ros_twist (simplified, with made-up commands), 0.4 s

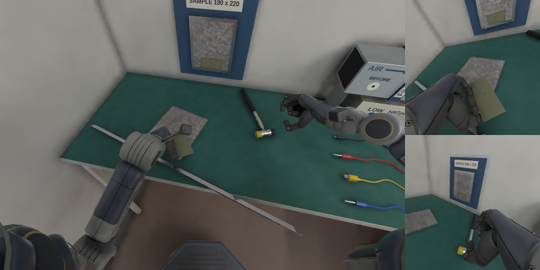R 498 -242 141, 20 55 -81, 95 8 29, 17, tips 17 25 106, 17 69 108, 6 43 74, -10 40 67, -22 39 60. L 444 104 37, 10 -28 -95, -93 -37 1, 15, tips 17 -26 107, 18 -66 108, 6 -45 62, -10 -43 56, -22 -42 51. Base. Head 1 53. Camera 107 0 562, 60 1 -80, 2 -100 0

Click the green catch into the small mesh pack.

right_twist: {linear: {x: 0.000, y: 0.000, z: 0.000}, angular: {x: 0.00, y: 0.00, z: 0.00}}
right_gripper: {position: 0.017}
right_thumb: {thumb_x: 0.000, thumb_y: 0.000, thumb_z: 0.000}
right_index: {index_x: 0.000, index_y: 0.000, index_z: 0.000}
right_middle: {middle_x: 0.000, middle_y: 0.000, middle_z: 0.000}
right_ring: {ring_x: 0.000, ring_y: 0.000, ring_z: 0.000}
right_little: {little_x: 0.000, little_y: 0.000, little_z: 0.000}
left_twist: {linear: {x: 0.009, y: 0.062, z: 0.000}, angular: {x: -0.03, y: -0.02, z: 0.72}}
left_gripper: {position: 0.000}
left_thumb: {thumb_x: 0.000, thumb_y: 0.000, thumb_z: 0.000}
left_index: {index_x: 0.000, index_y: 0.000, index_z: 0.000}
left_middle: {middle_x: 0.000, middle_y: 0.000, middle_z: 0.000}
left_ring: {ring_x: 0.000, ring_y: 0.000, ring_z: 0.000}
left_little: {little_x: 0.000, little_y: 0.000, little_z: 0.000}
cmd_vel: {linear: {x: 0.000, y: 0.000}, angular: {z: 0.000}}
head: {pan: 0.00, tilt: 0.00}
